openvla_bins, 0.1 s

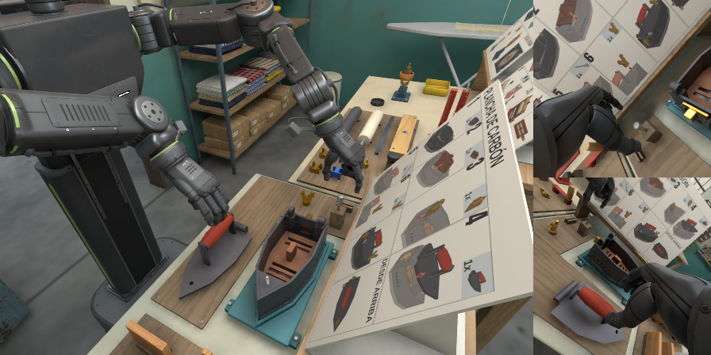R -115 63 574, 3 80 61, 90 25 -37, 47, tips 13 11 104, 18 70 105, 3 70 105, -10 70 102, -23 71 92. L 166 11 640, 3 79 61, -78 -36 51, 41, tips 13 -3 105, 13 -75 106, 5 -37 62, -8 -33 55, -18 -33 49. Base. Camera 533, -4 -79 -61

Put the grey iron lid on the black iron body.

128 128 128 128 128 128 151 128 128 128 128 128 128 128 128 128 128 128 128 128 128 128 128 128 128 128 128 128 128 128 128 128 128 128 128 128 128 128 128 128 128 128 128 128 128 128 128
